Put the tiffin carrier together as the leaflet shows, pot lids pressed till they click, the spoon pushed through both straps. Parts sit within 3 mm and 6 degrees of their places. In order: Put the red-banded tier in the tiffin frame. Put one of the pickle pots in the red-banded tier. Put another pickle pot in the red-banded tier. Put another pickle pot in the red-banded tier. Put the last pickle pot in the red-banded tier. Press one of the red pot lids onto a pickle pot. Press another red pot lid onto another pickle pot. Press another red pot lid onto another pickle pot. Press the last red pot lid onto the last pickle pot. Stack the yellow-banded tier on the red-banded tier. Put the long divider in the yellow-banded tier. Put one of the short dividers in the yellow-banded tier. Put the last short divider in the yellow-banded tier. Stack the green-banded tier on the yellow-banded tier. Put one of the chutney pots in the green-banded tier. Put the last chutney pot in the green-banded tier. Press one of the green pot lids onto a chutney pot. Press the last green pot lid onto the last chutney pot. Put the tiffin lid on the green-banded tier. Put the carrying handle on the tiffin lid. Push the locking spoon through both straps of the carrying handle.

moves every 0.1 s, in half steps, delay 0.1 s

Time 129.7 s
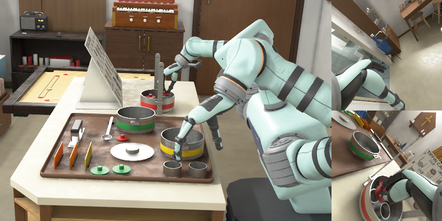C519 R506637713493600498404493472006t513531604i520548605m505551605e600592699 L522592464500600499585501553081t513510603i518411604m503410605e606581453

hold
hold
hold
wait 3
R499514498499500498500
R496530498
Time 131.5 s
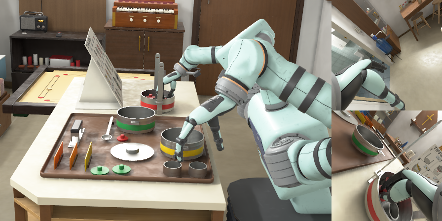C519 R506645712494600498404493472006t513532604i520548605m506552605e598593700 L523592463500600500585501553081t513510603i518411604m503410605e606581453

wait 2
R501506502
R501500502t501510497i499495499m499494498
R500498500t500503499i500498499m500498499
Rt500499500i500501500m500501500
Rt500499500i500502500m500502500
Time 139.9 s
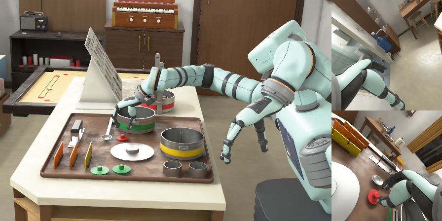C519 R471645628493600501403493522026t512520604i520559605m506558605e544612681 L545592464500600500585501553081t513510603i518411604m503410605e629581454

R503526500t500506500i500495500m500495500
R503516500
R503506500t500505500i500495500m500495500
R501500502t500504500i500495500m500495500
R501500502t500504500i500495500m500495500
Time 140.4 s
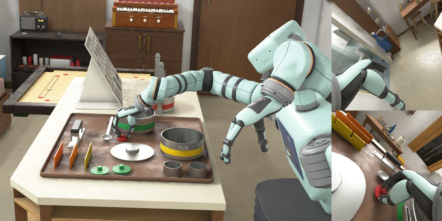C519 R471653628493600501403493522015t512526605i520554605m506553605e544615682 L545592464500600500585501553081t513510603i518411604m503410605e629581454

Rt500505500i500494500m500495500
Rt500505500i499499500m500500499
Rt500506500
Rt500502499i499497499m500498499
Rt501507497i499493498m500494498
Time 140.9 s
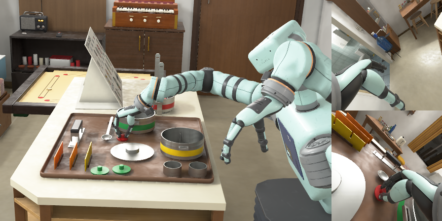C519 R471653628493600501403493522009t512529605i520551606m506551605e544615682 L545592464500600500585501553081t513510603i518411604m503410605e629581454

Rt501511495i499490497m499492497
Rt502514495i498490497m499492497
R503494500
R503474500i498492497
R503448500t502514495
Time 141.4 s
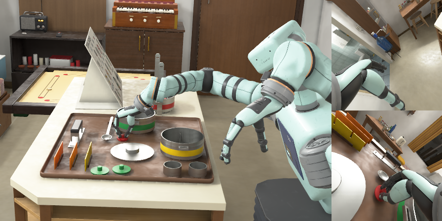C519 R471653628493600501403493522006t512530604i520548606m505549605e544615681 L545592464500600500585500553081t513510603i518411604m503410605e629581454

R504422502
R507410507
R522414524
R540428545
R555454564
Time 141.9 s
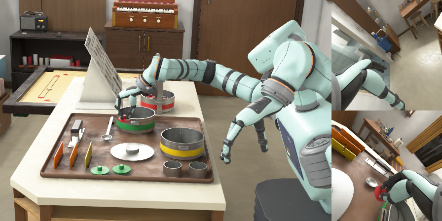C519 R473634631493600501403493522006t512530604i520548605m505548605e546606682 L545592464500600500585500553081t513510603i518411604m503410605e629581454

R564480577
R568494582
R570498581
R570498581
R570498581500502497500
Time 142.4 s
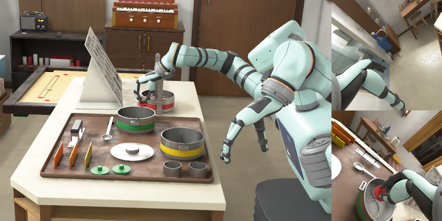C519 R488628652492600501403492522006t512530604i520548605m505548605e567601697 L545592464500600500585501553081t513510603i518411604m503410605e629581454

R570498581
R568496579
R568496579
R567498580e597472488
R562500584e583484485
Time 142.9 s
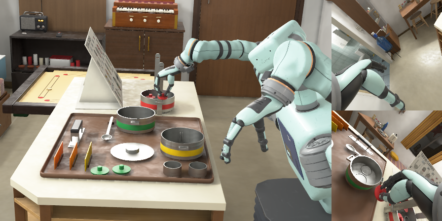C519 R505628675493600501403493522006t512530604i520548605m505548605e598591702 L545592464500600500585501553081t513510603i518411604m503410605e629581454

R552502588t501514495m500495498
R533506595500502500500
R511512598
R491518597
R477520595
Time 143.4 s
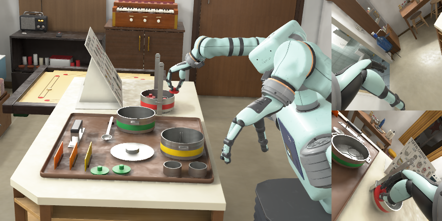C519 R514630701493600501403493523006t512530604i520548605m505549605e613588700 L545592464500600500585501553081t513510603i518411604m503410605e628581454

R472520588
R474518577
R480512558
R486508542
R490504524
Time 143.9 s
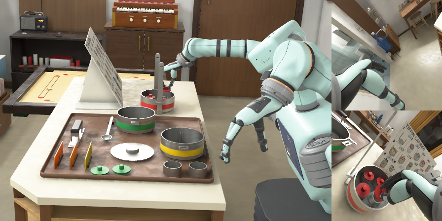C519 R506636723493600500403494523006t512530604i520548605m505549605e603592703 L545592465500600499585501553081t513510603i518411604m503410605e629581454

R494500509
R500496503
hold
hold
hold
hold
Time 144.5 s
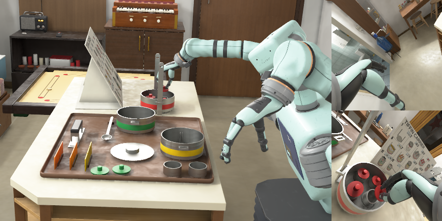C519 R504636726493600501403493523006t512530604i520548605m505549605e601593703 L545592465500600499585501553081t513510603i518411604m503410605e629581454

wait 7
R502496496
hold
hold
hold
R500514497501500494500
R499530496500500490500
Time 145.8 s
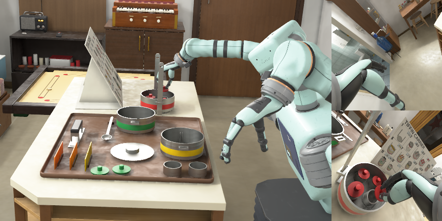C519 R504636726493600501403493523006t512530604i520548605m505549605e601593703 L545592465500600499585501553081t513510603i518411604m503410605e629581454

R499530496500500493500
R502522499
R502514499
R502510499
R502508499
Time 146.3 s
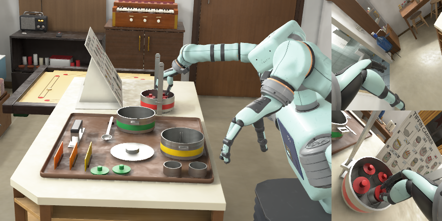C519 R504644725498600502403498523006t512530604i520548605m505549605e599594703 L545592465500600499585501553081t513510603i518411604m503410605e629581454

R502508499
R502512499
R502516499
hold
Rm500493497
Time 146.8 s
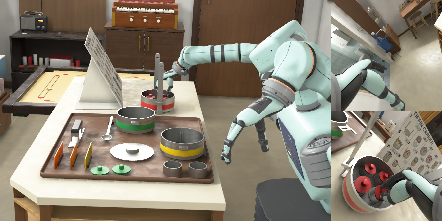C519 R504645725497600502403497523006t512530604i520548605m505549605e598594703 L545592464500600500585501553081t513510603i518411604m503410605e628581454

hold
hold
R500506500
R502500499t502510497i499494498m500494498
R502498499t500503499i500498499m500498499
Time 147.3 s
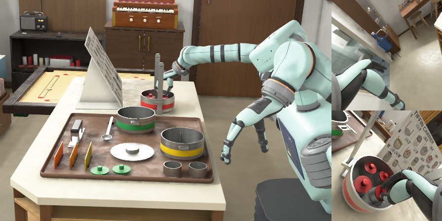C519 R504645725498600502403498523006t512531604i520549605m505549605e598594703 L545592464500600500585500553081t513510603i518411604m503410605e628581454

Rt500499500i500501500m500501500
R502498499t500499500i500502500m500502500
Rt500498500i499502500m500502500
Rt500497500i500503500m500503500
Rt500496500i500504500m500504500
Rt500496500
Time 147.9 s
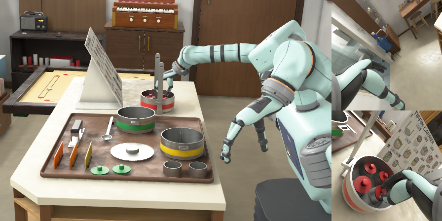C519 R504645725498600502403498523010t512529604i520551605m506552605e598594703 L545592464500600499585501553081t513510603i518411604m503410605e629581454

Rt500496500m500501500
Rt500496500
hold
hold
R502496499t500498501
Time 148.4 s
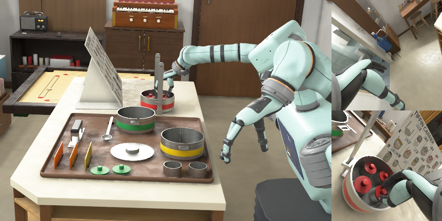C519 R504645725498600502403498523017t511525604i521554605m506554605e598594703 L545592464500600499585501553081t513510603i518411604m503410605e629581454

hold
R502490499t500500501
R502472499t501501500
R502452499i499500500
R503432500t501501500
R503416500
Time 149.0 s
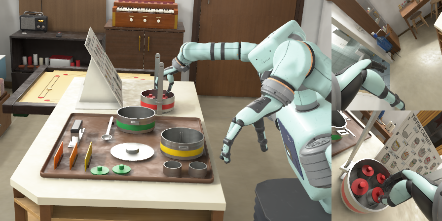C519 R503640725498600502403498523018t512524604i521554605m506554605e599593703 L545592465500600499585501553081t513510603i518411604m503410605e629581454

R502406499
R502402499
R500402497
R502406499
R502416499
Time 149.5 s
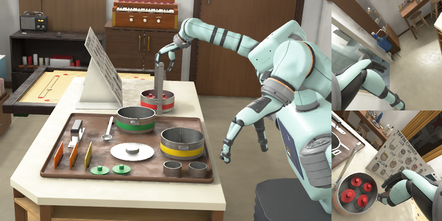C519 R504615725498600502403498523017t512525604i520554605m506554605e595593703 L545592465500600499585501553081t513510603i518411604m503410605e629581454

R502430499
R502448499
R500464497
R502478499
R502488499
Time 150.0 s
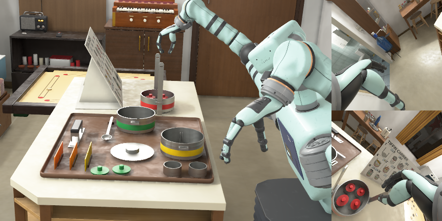C519 R503599725498600501403498523017t512525604i520554605m506554605e586593702 L545592465500600499585501553081t513510603i518411604m503410605e629581454

R502494499
hold
R503496498
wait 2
B496494500
B490484500
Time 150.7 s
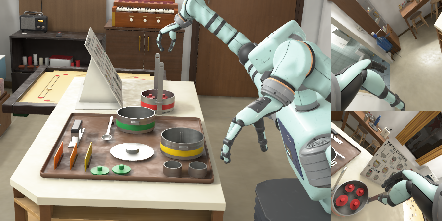C519 R504597725498600502403498523017t512525604i520554605m506554605e586593702 L545592465500600499585501553081t513510603i518411604m503410605e629581454

B483474500
B477464499
B472456499
B468451500
B466449500
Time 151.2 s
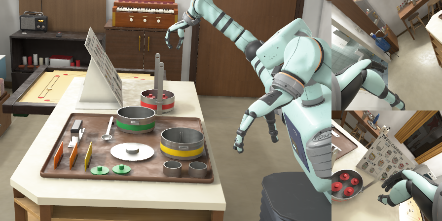C519 R514597742498600502403498523017t512525604i520554605m506554605e596593718 L555592481500600500585501553081t513510603i518411604m503410605e638581470

B467449499
B469451499
B472456499
B477464500
B483473500
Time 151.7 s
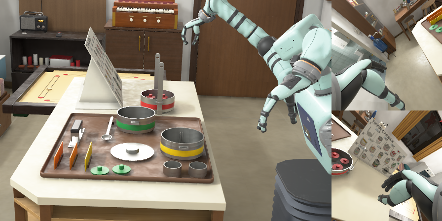C519 R531598770498600502403498523017t512525604i520554605m506554605e612593745 L571592509500600499585501552081t513510603i518411604m503410605e654581497

B489484500
hold
hold
hold
hold
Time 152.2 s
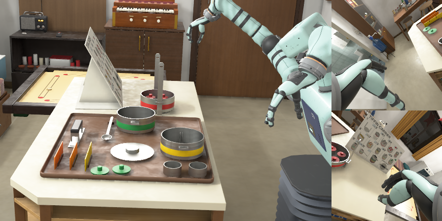C519 R535597777498600502403498523017t512525604i520554605m506554605e617593753 L576592516500600500585500552081t513510603i518411604m503410605e659581505

hold
hold
hold
hold
R500500468500498503500
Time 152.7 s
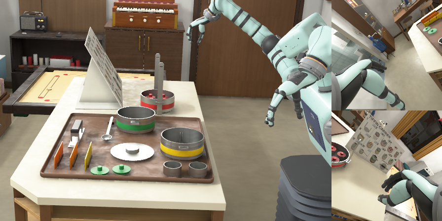C519 R535597777498600502403498523017t512525604i520554605m506554605e617593753 L576592516500600499585501552081t513510603i518411604m503410605e659581505

R500506441501494504500t500499500m500501500
R502512420502492506500
R500518404500492507500
R497520396497490507500
R496520395497490507500
